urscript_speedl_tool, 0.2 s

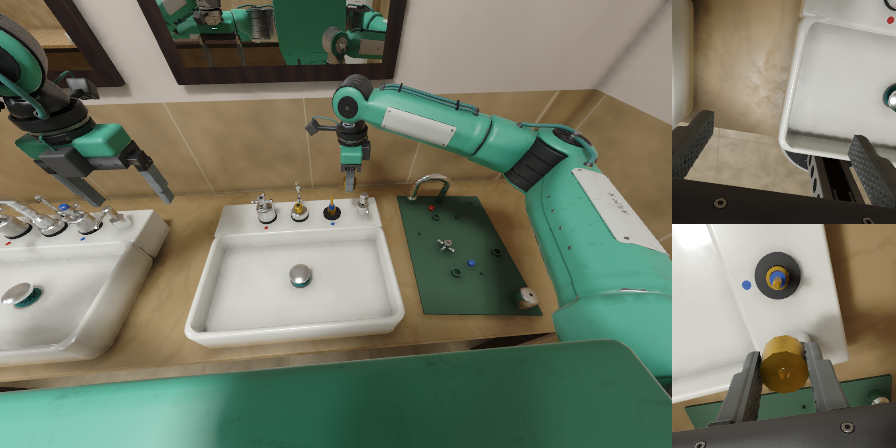R 37 395 472, 1 100 -1, 3 1 100, 34. L -361 275 287, 0 100 0, 100 0 8, 110. Base. Camera 626, 0 77 63, 100 0 0

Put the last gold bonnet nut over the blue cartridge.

speedl(in_tool([0.163, 0.007, 0.081, -0.01, 0.02, -0.11]), a=5) # right
rq_move(199) # right
speedl(in_tool([0.000, 0.000, 0.000, 0.00, 0.00, 0.00]), a=5) # left
rq_move(0) # left
set_base([0.000, 0.000, 0.00])
